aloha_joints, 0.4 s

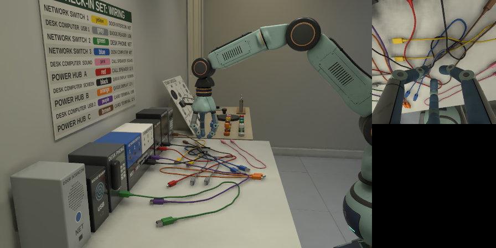R joints 12 24 78 4 67 122, 537 -102 87, 0 2 -100, -71 -71 -1, 25, tips 0 -21 147, 18 10 146, -18 10 146. Torso joints 115. Base. Camera 394 1000 381, 18 -96 -22, -98 -19 -1
[0.201, 0.411, 1.364, 0.063, 1.162, 2.132, 0.18, 0.000, -0.021, 0.147, 0.018, 0.010, 0.146, -0.018, 0.010, 0.146, 0.115, 0.000, 0.000, 0.000]

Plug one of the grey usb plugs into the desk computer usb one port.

[0.195, 0.429, 1.351, 0.045, 1.166, 2.140, 0.15, 0.000, -0.018, 0.146, 0.016, 0.009, 0.146, -0.016, 0.009, 0.146, 0.115, 0.000, 0.000, 0.000]
